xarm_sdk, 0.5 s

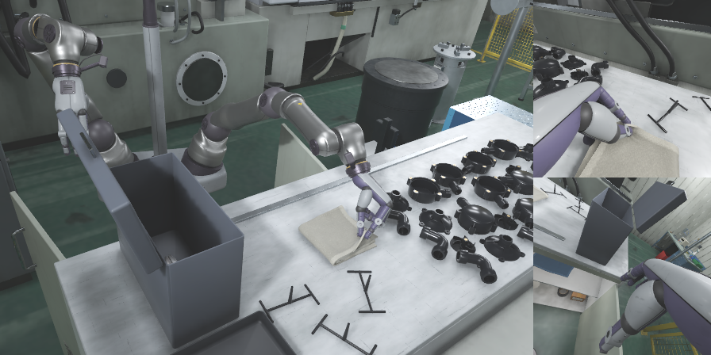R 395 -212 186, 0 0 -100, 100 0 0, 106, tips 16 -12 136, 28 115 137, 5 116 138, -18 116 134. L 747 449 48, 47 -41 -78, -55 -83 10, 0, tips 18 -40 138, 23 -57 139, 5 -33 90, -11 -27 71. Camera 1432 -78 764, -77 28 -57, 29 95 8
right.set_servo_cartesian([394.6, -212.0, 185.6, -180.0, 0.0, 90.0])
right.set_gripper_position(850)
right.move_thumb(16.4, -12.2, 135.7)
right.move_index(28.4, 114.7, 137.3)
right.move_middle(5.5, 115.8, 137.9)
right.move_ring(-17.6, 115.8, 133.9)
left.set_servo_cartesian([746.7, 448.7, 47.9, 172.7, -38.0, -29.3])
left.set_gripper_position(0)
left.move_thumb(17.9, -40.4, 138.2)
left.move_index(22.9, -57.0, 138.6)
left.move_middle(5.5, -32.9, 89.6)
left.move_ring(-11.0, -27.4, 71.3)

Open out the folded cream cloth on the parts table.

right.set_servo_cartesian([394.6, -211.9, 185.6, -180.0, 0.0, 90.0])
left.set_servo_cartesian([746.5, 445.6, 58.1, 172.2, -37.2, -29.0])
left.move_thumb(17.8, -58.8, 132.1)
left.move_index(21.8, -40.2, 131.5)
left.move_middle(5.5, -31.4, 81.5)
left.move_ring(-10.9, -28.1, 69.9)
